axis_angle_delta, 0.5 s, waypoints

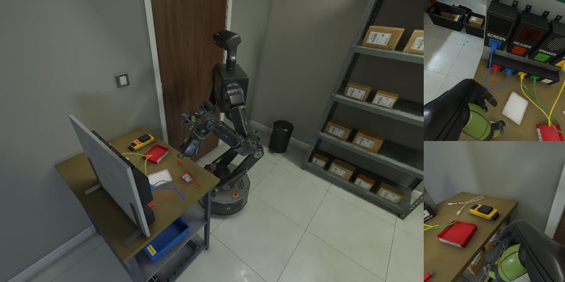R 322 95 121, 38 59 -71, 85 -53 0, 19, tips 15 23 124, 15 71 125, 6 43 74, -10 41 66, -21 39 59. L 361 520 266, 42 -58 -70, -34 -82 47, 18, tips 15 -24 124, 15 -70 126, 6 -44 74, -10 -41 66, -22 -39 60. Base. Camera 336 1299 909, -13 -79 -60, -99 14 3

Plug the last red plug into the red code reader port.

right position: 0.0 0.0 0.0; rotation: -0.91 -0.41 -0.07 0.1; gripper: 1.8; thumb: 0.0 0.0 0.0; index: 0.0 0.0 0.0; middle: 0.0 0.0 0.0; ring: 0.0 0.0 0.0; little: 0.1 0.0 -0.1
left position: -1.5 -12.0 -8.9; rotation: 0.50 -0.41 -0.76 34.1; thumb: 0.0 -0.1 0.0; index: 0.0 0.0 0.0; middle: 0.0 0.0 -0.1; ring: 0.0 0.0 0.0; little: 0.0 0.0 0.0
base: 0.0 0.0 0.0
